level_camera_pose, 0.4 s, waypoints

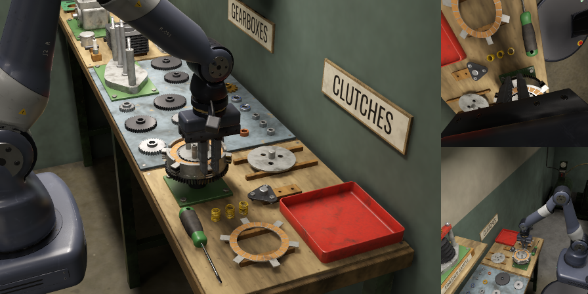R -21 615 970, -1 100 -1, -93 -1 -37, 13. Base. Camera 715, 0 51 86, 100 0 0
R495654493499600499407499463013 B500500500

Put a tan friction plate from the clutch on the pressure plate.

R495649493499600499407499463000
